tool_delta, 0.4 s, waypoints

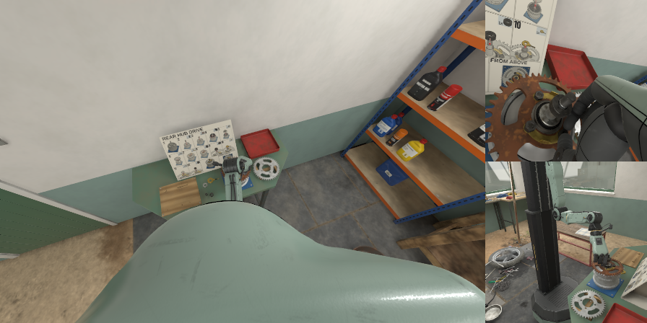R -13 849 462, -4 100 -8, 45 8 89, 1, tips 22 41 129, 24 68 131, 8 54 76, -13 52 68. Base. Head -14 58. Camera 993, 0 84 53, 100 0 0

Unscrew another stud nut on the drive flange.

R500500496500503537502t500499500i501502500m500499502r500498501 B500500500
